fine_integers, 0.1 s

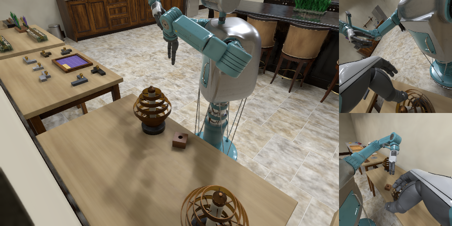R 371 -20 1254, -54 20 -81, 34 94 0, 46, tips 15 16 125, 21 77 126, 4 77 126. L 358 232 1170, 1 0 -100, -1 100 0, 60, tips 15 -9 125, 21 -84 126, 4 -84 125. Base. Camera 429 1140 1542, -5 -79 -61, -100 6 1
37075,-2034,125360,-4367,-24909,-1413,4606,1470,1611,12463,2136,7715,12559,415,7719,12562,35782,23227,116977,-176,31349,56,5999,1544,-918,12468,2087,-8404,12563,359,-8430,12542,0,0,0

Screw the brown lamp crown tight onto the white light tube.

37074,-2031,125352,-4371,-24918,-1407,4662,1481,1587,12464,2133,7721,12557,419,7726,12558,33151,22608,119377,-2507,31357,-36,6039,1526,-932,12469,2093,-8425,12564,363,-8438,12538,16,6,0
